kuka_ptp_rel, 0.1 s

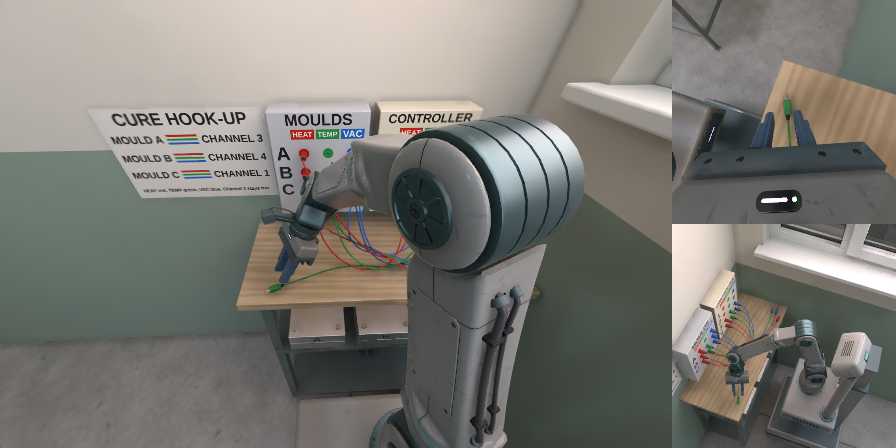R joints -22 10 0 117 35 60 -111, 389 253 62, -20 46 -87, 92 39 -1, 28. Torso joints 319. Base. Camera 8 146 539, 76 -4 -65, -6 -100 0

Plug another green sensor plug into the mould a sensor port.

PTP_REL {A1 -0.58, A2 0.83, A3 0.41, A4 0.08, A5 0.53, A6 -1.43, A7 0.55}
GRIP(24.7)
